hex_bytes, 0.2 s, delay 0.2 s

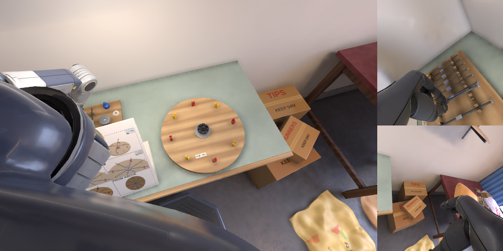R 503 253 65, 0 100 0, 43 0 91, 96, tips 15 -12 123, 21 106 124, 4 106 125, -13 107 122, -28 104 102. L -448 645 375, 0 100 0, 94 0 35, 0, tips 15 -37 125, 17 -54 126, 6 -44 69, -10 -40 61, -21 -39 55. Base. Head 25 62. Camera 1506, 0 88 47, 100 0 0

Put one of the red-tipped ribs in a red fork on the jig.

8008008008008008000008008008008008008008008008008008008008008008007F79526C58127F74F7FFF8008008008008008008007F37EE8017F77EC800800800800800800800800
